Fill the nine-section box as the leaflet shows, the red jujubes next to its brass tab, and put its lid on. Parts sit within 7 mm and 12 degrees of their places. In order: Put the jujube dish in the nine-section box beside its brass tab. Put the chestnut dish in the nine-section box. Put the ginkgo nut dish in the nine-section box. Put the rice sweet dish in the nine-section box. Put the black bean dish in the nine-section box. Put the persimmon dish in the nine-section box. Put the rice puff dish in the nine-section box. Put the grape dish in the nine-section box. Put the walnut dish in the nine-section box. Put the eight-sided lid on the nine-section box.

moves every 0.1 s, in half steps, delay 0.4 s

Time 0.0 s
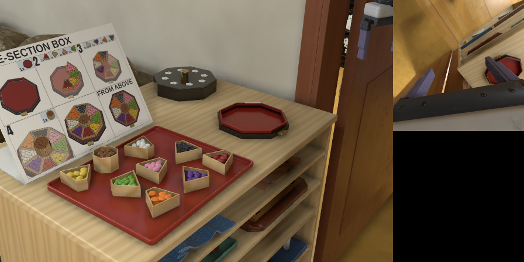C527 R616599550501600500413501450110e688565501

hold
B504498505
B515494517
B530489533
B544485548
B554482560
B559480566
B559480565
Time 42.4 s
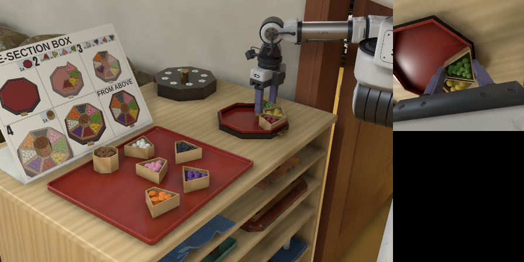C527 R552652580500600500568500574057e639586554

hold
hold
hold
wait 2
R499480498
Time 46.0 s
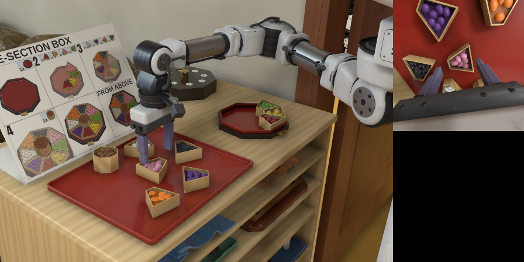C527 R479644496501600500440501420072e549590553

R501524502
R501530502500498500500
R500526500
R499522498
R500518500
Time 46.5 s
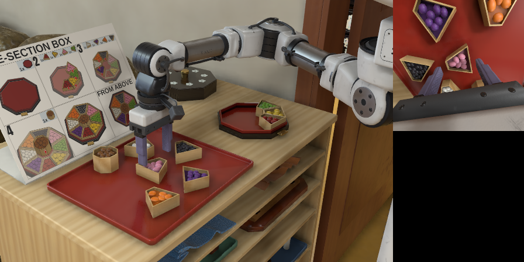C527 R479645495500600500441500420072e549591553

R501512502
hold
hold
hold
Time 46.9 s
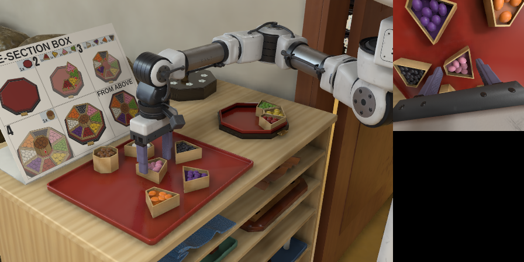C527 R479651495500600500441500419072e549594553

R499500498500500500481
hold
R500500500
hold
hold
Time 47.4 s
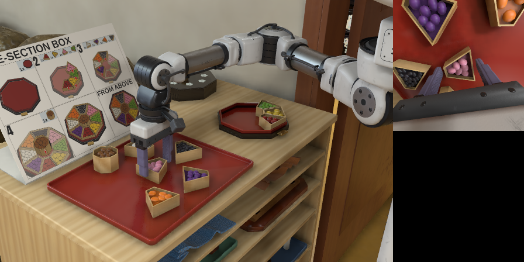C527 R479652496500600500441500419072e549594553

hold
hold
hold
R500488500
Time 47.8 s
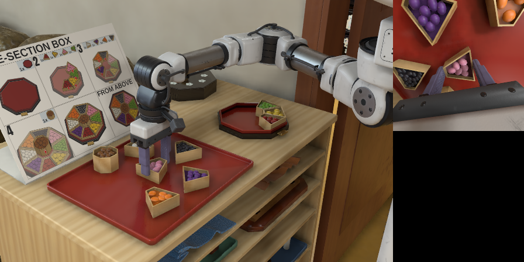C527 R479652496500600500441500419057e549594553

R500468500
R508442509501502502500
R522422529500506500500
R540424558500522500500
R559446583500548500500
R571474600500574500500
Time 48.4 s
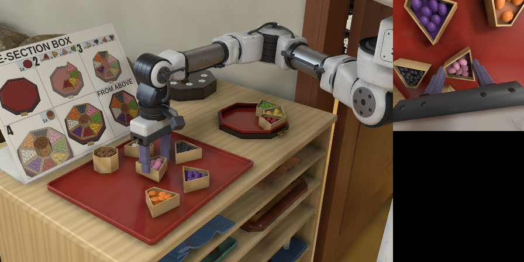C527 R479650496500600500441500419057e549593553

R575490605499588498500
R573498603499594498500
R572500601500594500500
R572500601500594500500
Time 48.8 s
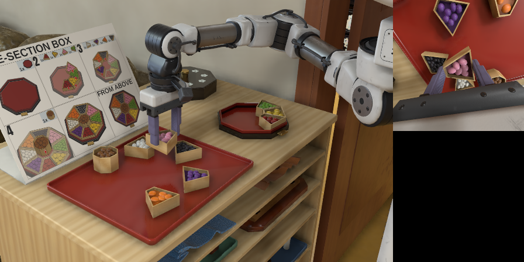C527 R486636506499600501429500429057e560586558

R573500603500594500500e607500507
R575500602499596498500
R573502600499596498500
R572500601500594500500
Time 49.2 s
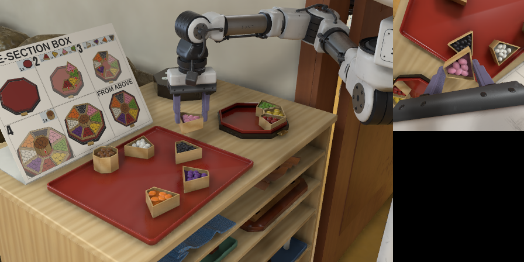C527 R501635526499600500401499485057e583584564

R572500601502594499500
R573502603502594499500
R575506602499594498500
R572512599500586500500
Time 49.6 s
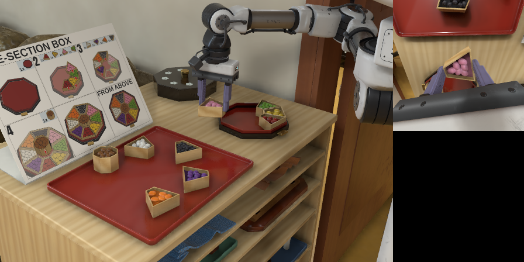C527 R515635546499600500413500549057e604584564

R568520594500570500500
R554530577500546500500
R535536551500524500500
R516530526
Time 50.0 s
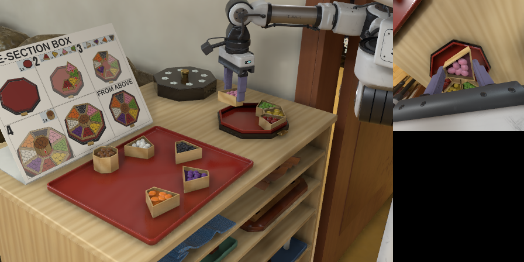C527 R530636567500600500460500592057e620582561

R506516508
R501504502
hold
hold
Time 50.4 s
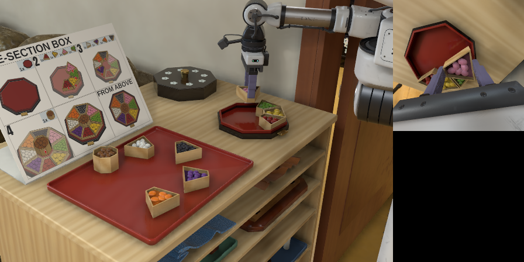C527 R541641582499600500496500600057e628585559

R499512498
R496522498
R497530500
R498530501
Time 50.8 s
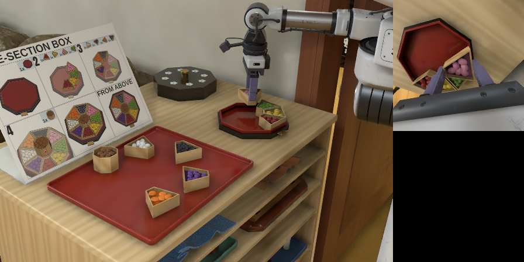C527 R541643583500600500496500600057e629586559

R503524503
R503518503
R503514503
R501512502
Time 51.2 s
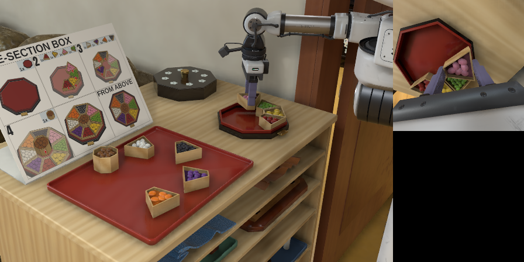C527 R541647583500600500496500600057e628587559

R501508502
hold
hold
R500500500
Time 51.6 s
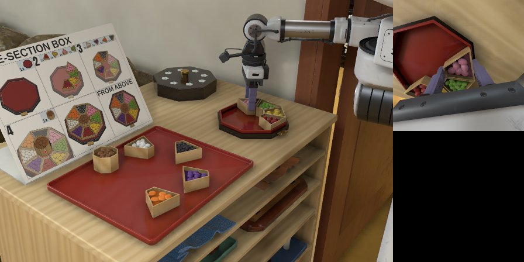C527 R541651584500600500496500600057e629589559

hold
hold
hold
R500500500500500500515
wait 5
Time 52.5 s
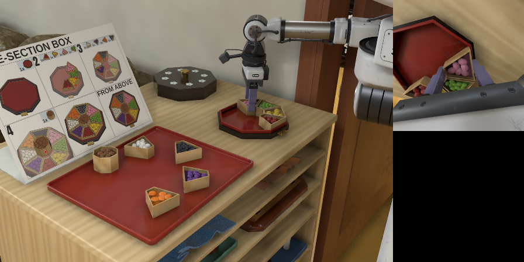C527 R541651584500600500496500600057e629590559

R500482500
R495460494
R476446468500498500500
R453448435500494500500
R433464407500486500500
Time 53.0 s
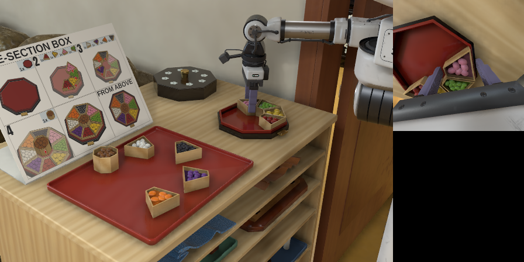C527 R541651584500600500496500600072e629589559

R424480394500480500500
R421494386500476500500
R421498386500476500500
R418500386500474500500
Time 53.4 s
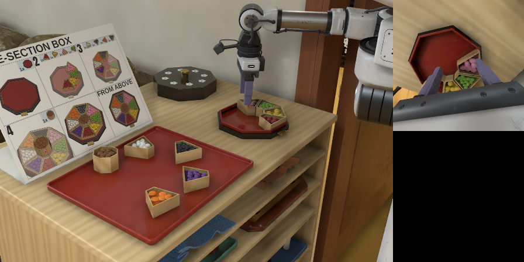C527 R535641575499600500493499600072e626585560

R418502386500474500500
R418502386500476500500e391504507
R421504386498476501500e388506500
R424508394498478501500
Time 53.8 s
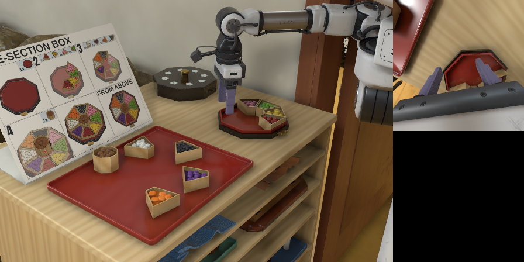C527 R520640553500600501477499597072e612582563

R433514405498482501500
R451520429500490500500
R470524455500494500500
R486516480
